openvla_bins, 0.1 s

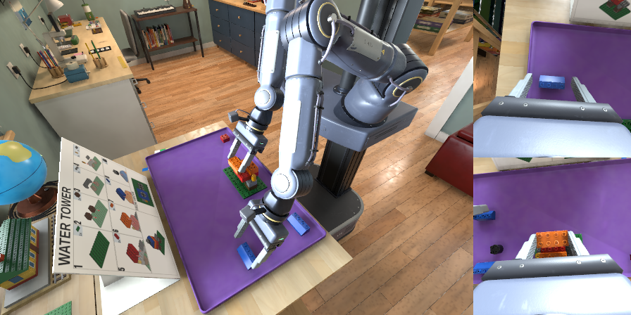R 1 14 724, -41 82 40, -49 -57 65, 62. L 28 232 573, -41 81 43, -47 -58 66, 79. Base. Camera 625, -7 -73 -69

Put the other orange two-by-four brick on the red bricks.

129 133 132 128 128 128 119 128 128 128 128 128 128 184 128 128 128
